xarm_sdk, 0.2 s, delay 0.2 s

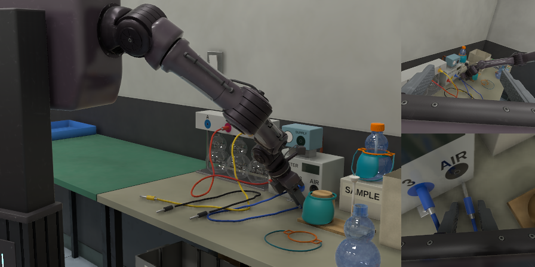R 561 -466 18, 41 -40 -82, -69 -72 1, 31. L 493 158 478, 15 -99 -7, -98 -16 13, 110. Base. Camera -958 -907 522, 87 45 -18, 46 -89 0
right.set_servo_cartesian([560.6, -466.1, 17.6, 179.6, -34.8, -43.3])
right.set_gripper_position(242)
left.set_servo_cartesian([493.3, 157.9, 478.3, 117.8, -81.3, -18.7])
left.set_gripper_position(850)
base.move(0.0, 0.0, 0.0)

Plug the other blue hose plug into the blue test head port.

right.set_servo_cartesian([559.3, -465.6, 17.5, 179.5, -34.7, -43.3])
right.set_gripper_position(3)
left.set_servo_cartesian([493.4, 157.8, 478.2, 117.9, -81.4, -18.7])
